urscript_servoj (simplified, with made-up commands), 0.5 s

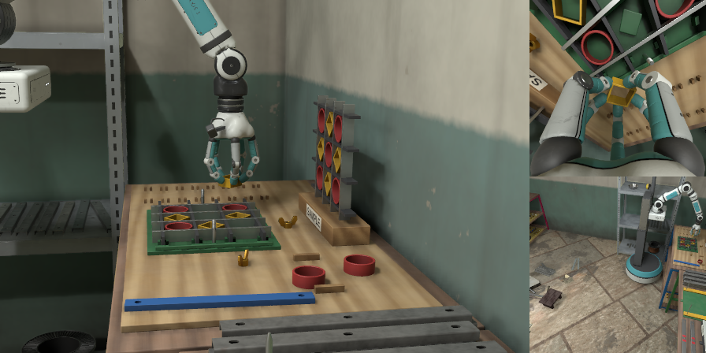R joints 4 43 104 0 32 -98, 584 -33 96, 1 0 -100, -7 100 0, 37, tips 0 -25 146, 25 -8 146, 17 24 147, -15 21 146, -23 -8 146. Torso joints 791. Base. Camera 400 -1490 414, 17 96 -21, 98 -17 1
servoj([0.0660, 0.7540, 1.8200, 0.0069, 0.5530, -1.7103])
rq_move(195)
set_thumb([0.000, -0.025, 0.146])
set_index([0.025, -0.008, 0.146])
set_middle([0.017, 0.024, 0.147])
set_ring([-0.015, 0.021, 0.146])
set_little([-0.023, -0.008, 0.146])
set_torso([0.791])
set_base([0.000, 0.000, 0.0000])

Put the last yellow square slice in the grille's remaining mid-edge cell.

servoj([0.2165, 0.7196, 1.9780, 0.0122, 0.4391, -1.9476])
rq_move(219)
set_thumb([0.000, -0.015, 0.142])
set_index([0.011, -0.002, 0.139])
set_middle([0.007, 0.009, 0.140])
set_ring([-0.005, 0.009, 0.139])
set_little([-0.012, 0.001, 0.140])
